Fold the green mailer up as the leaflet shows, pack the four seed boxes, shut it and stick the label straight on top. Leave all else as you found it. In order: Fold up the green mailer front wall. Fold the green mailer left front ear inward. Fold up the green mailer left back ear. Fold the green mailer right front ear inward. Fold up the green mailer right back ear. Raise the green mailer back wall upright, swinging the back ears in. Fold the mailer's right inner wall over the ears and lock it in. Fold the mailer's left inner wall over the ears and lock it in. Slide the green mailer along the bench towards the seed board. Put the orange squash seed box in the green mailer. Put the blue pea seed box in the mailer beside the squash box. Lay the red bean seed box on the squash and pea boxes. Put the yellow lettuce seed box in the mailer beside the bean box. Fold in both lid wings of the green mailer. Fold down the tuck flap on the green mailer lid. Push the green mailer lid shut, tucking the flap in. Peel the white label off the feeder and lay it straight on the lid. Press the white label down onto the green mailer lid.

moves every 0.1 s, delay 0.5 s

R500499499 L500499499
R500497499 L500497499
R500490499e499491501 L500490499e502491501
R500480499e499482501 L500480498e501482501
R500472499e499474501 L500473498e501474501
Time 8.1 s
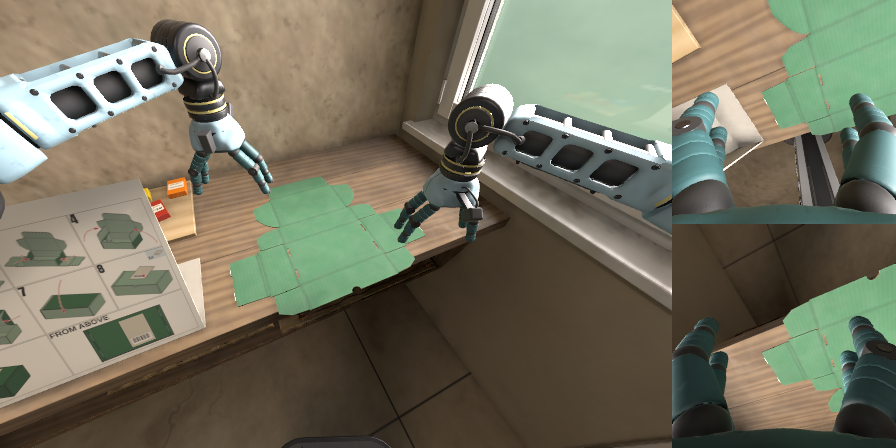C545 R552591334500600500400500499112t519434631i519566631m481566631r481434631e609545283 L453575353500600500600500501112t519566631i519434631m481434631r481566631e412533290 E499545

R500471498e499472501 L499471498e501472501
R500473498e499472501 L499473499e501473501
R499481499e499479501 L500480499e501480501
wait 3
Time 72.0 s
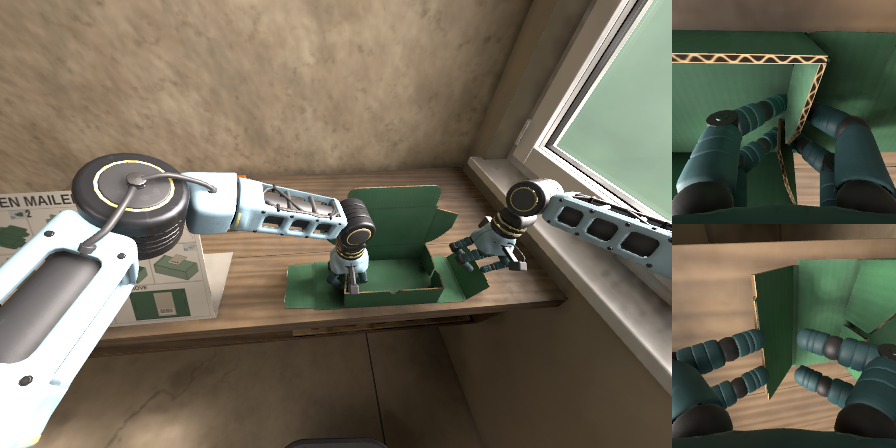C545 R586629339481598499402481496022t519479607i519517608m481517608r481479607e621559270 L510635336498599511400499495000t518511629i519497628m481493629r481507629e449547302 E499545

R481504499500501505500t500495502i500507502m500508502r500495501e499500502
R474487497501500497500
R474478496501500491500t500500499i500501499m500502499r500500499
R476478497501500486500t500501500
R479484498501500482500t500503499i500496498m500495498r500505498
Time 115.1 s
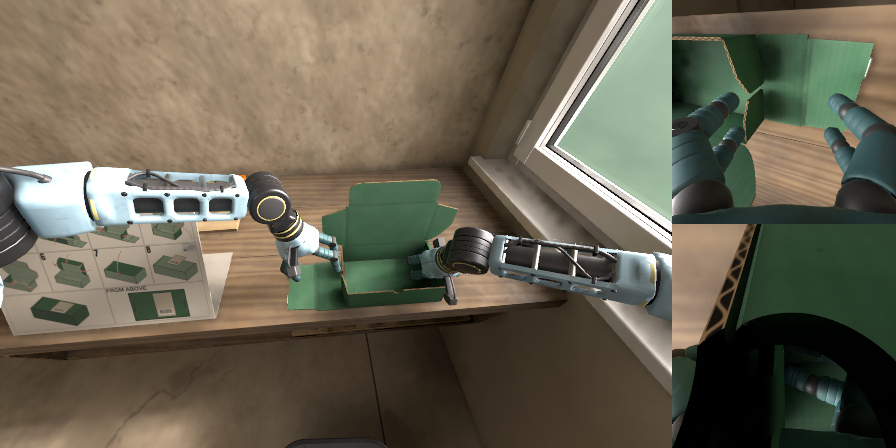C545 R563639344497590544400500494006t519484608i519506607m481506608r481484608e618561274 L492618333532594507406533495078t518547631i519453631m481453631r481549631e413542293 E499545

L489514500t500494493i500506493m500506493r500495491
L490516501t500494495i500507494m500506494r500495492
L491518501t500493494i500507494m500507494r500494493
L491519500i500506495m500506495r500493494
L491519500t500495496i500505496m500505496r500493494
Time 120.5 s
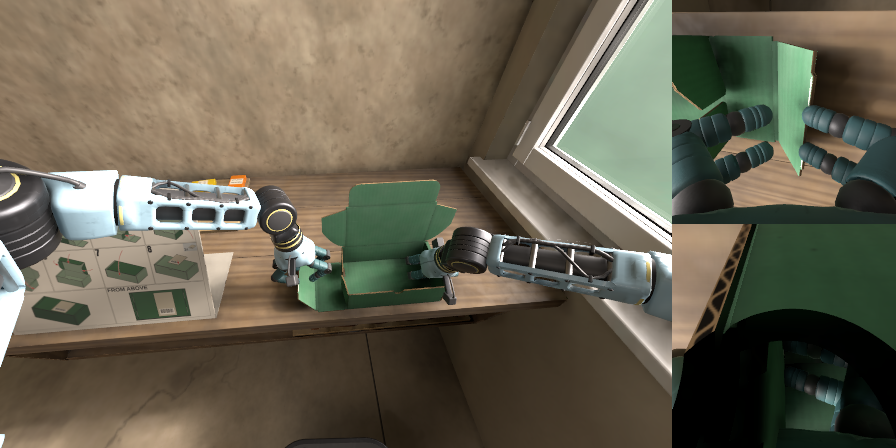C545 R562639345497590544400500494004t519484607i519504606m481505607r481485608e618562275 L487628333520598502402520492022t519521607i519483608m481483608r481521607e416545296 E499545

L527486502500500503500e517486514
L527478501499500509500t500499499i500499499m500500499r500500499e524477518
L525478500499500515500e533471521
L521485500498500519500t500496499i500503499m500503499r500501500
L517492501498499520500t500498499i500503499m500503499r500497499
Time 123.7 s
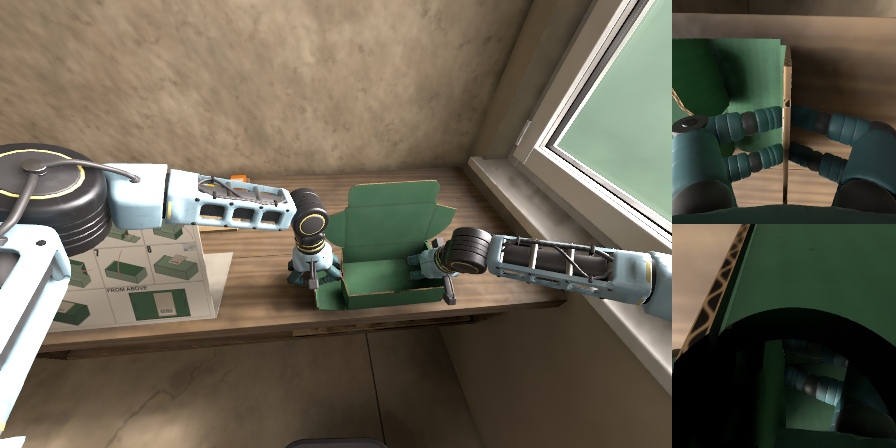C545 R562639345497590544400500494004t519484607i519504606m481505607r481485608e618562275 L493630332502600500400502491000t519509607i519494605m481494605r481509607e431543300 E499545

L532492502499501507500t500498500i500505494r500497500
L529495502499500505500i500504496m500504496r500498500
L513498501499500500500t500499500i500501499m500501499r500499500e513502499
L495500499500500494500t500501500i500499500m500499500r500501500e485495501
L481501498501500490500t500503500i500498500m500498500r500502500e464490501
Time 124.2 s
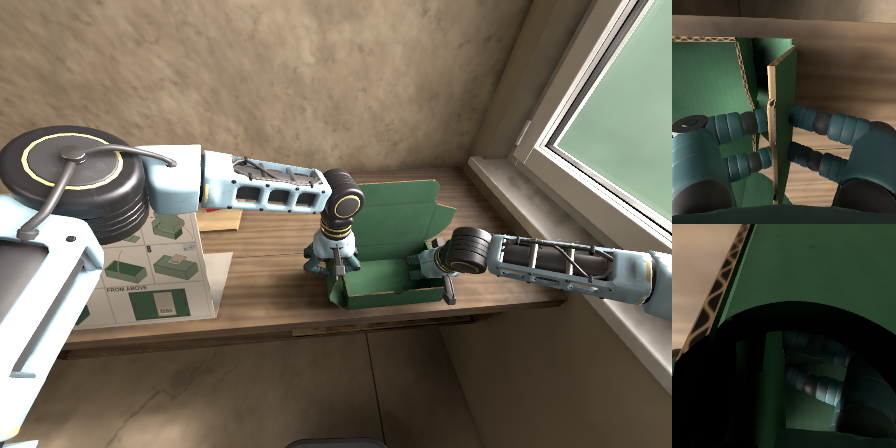C545 R562639345497590544400500494004t519484607i519504606m481505607r481485608e618562275 L502621333490600500401490491000t519509607i519494605m481494605r481509607e444540301 E499545

L475501498501500488500t500501499i500500499m500500499r500500499
L475500498501500488500t500502500i500499499m500498499r500502500
L477499497501500488500t500505500i500494500m500494500r500506500
L480497497501500486500t500507501i500491502m500491502r500509501
L482495498501500483500m500492503r500507501
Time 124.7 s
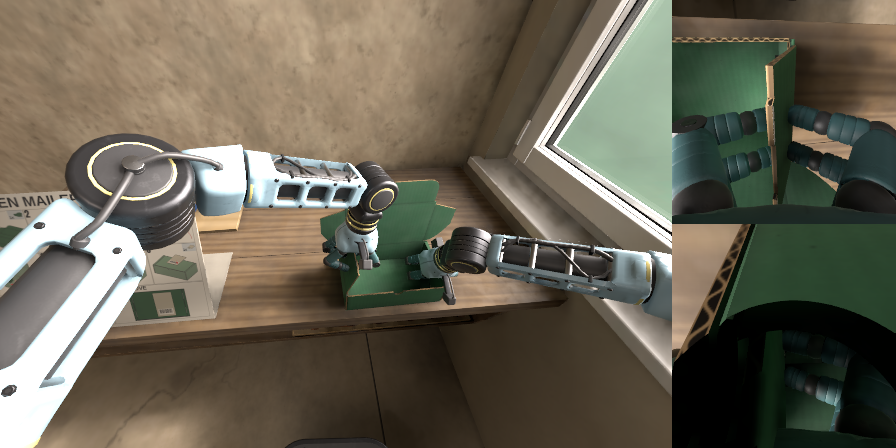C545 R562639344497590544400500494004t519485607i519504606m481505607r481486608e617562275 L510619333486599499401486492000t519509608i519493606m481493606r481510608e453541300 E499545

L484493498501500480500t500506501i500492503m500492503r500506501
L486492497501500479500t500506501i500492502m500492502r500505501
L485492497502500478500i500493501m500493501r500505500e451509482
L484493496502500478500t500505501i500494501m500494501r500505501
L479497496502500477500i500495501m500495501
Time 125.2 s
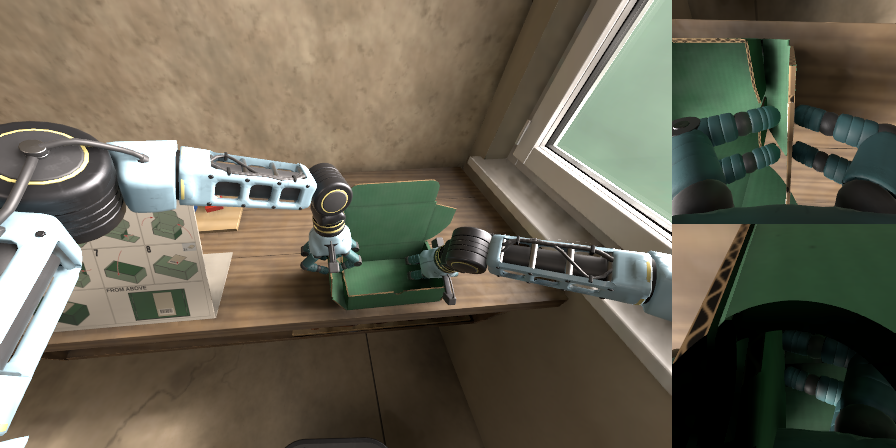C545 R562639345497590544400500494004t519485607i519504606m481505607r481486608e618562275 L501618332504600501400504492011t519515608i519488606m481488606r481515608e434538300 E499545

L474500495501500477500t500504502i500496502m500496502r500504502
L469504495502500477500i500497502m500497502
L467505495502500479500
L475504497502500485500
hold
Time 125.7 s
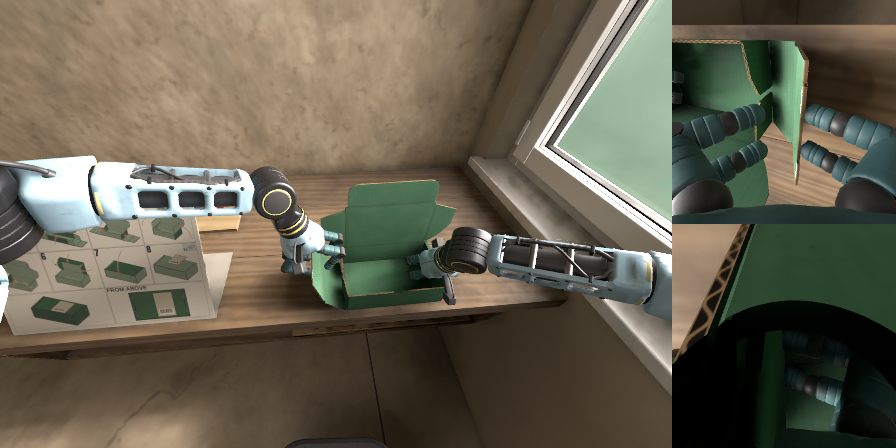C545 R562639345497590544400500494004t519485607i519504606m481505607r481486608e618562275 L495615331534594503406535492030t519523609i519478609m481477609r481523609e412541293 E499545

hold
hold
L501501500
hold
L498507495499500499500
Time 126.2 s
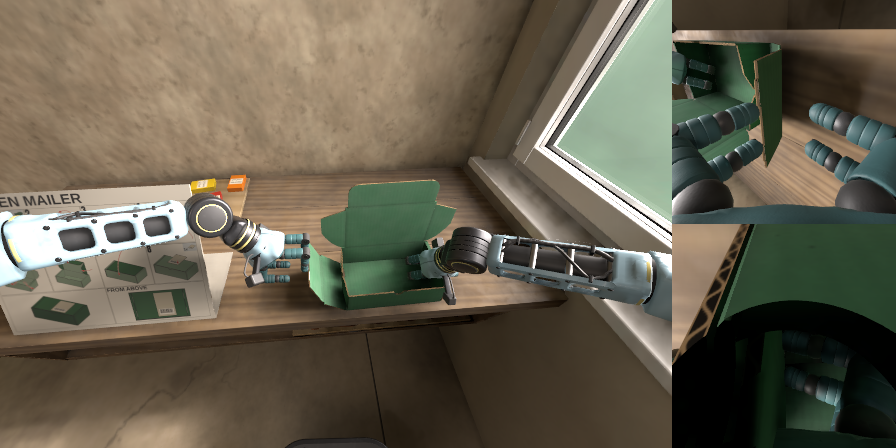C545 R562639345497590544400500494004t519484607i519504606m481505607r481486608e618562275 L483615329562578506422562494037t519527611i519474611m481474611r481527611e393553280 E499545

L492517487
L491528485500499497500e491508489
L496535489501499496500e496513494
L508532496501499495500
L520522503500500495500
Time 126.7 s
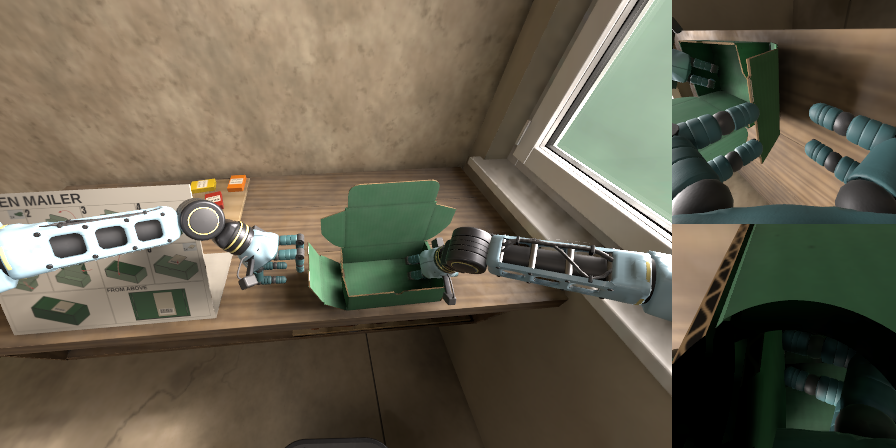C545 R562639345497590544400500494004t519484607i519504606m481505607r481486608e618562275 L482616329564577506424564494037t519527611i519474611m481473611r481527611e391554278 E499545

L529510506500500495500
L534502508500500496500
L535495509501500497500
L535490510e520495521
L535488510500500500500e524491523
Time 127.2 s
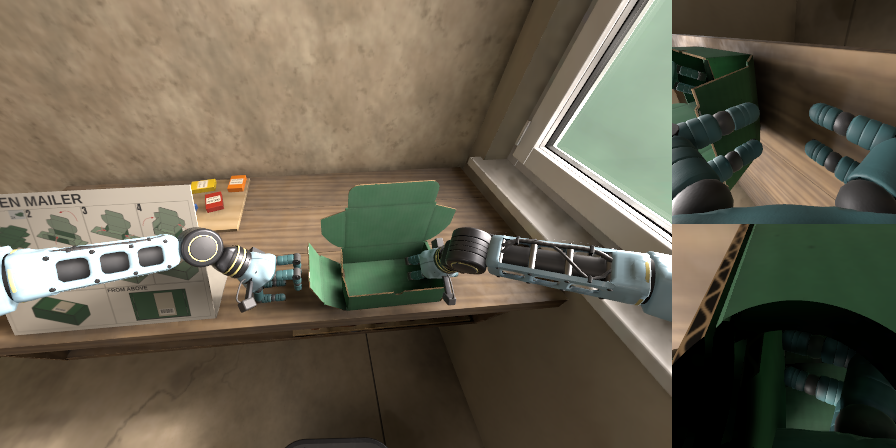C545 R562639345497590544400500494004t519484607i519504606m481505607r481486608e618562275 L482628325568573507427568493037t519527611i519474611m481473611r481527611e389558276 E499545

L535488511500500502500e527487524
L536491511500499507500
L537494511502497516500
L535500510504495526500
L529505510509492534500
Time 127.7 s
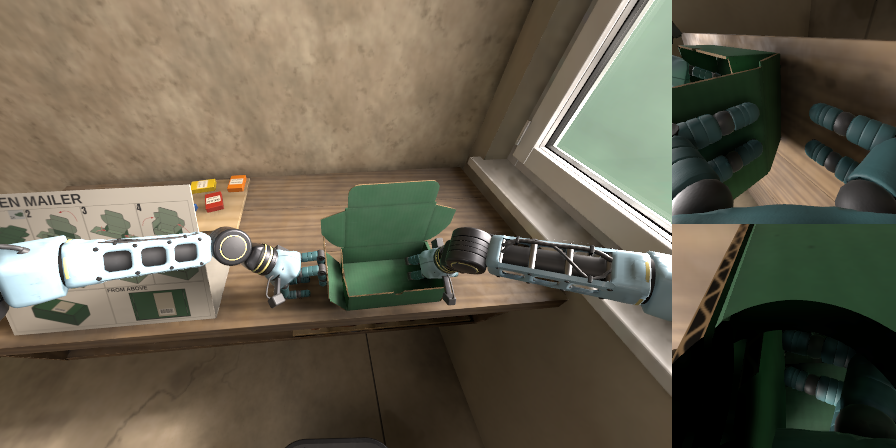C545 R562639345497590544400500494004t519484607i519504606m481505607r481486608e618562275 L496627328571570507431572494037t519527611i519473611m481474611r481527611e397561284 E499545

L521511511513491539500
L512515513517491542500i500497502e595456507
L504515514518493537500t500499499i500502499m500502499r500498499e582475501
L500513512516495528500t500496498i500506497m500505498r500495498e557493499
L499512510513497519500i500507497m500506498r500494498e537506500
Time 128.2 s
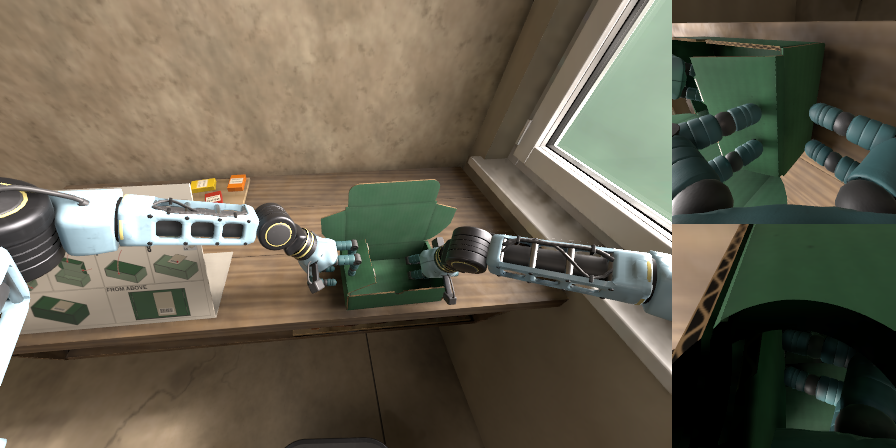C545 R562639345498590544400500494004t519484607i519504606m481505607r481486608e618562275 L511624332556582510418557493035t519527611i519475609m481474611r481527611e414550296 E499545

L498513508511499515500m500505498r500494498e526512501
L497513507509499511500t500496499m500504498e518511501
L497513505507500507500t500494497i500506499m500505497r500493496e509512502
L497512504505500503500t500494497i500506499m500505497r500492496e502513503
L496512503504500502500t500494497i500507499m500506497r500491496e498512503
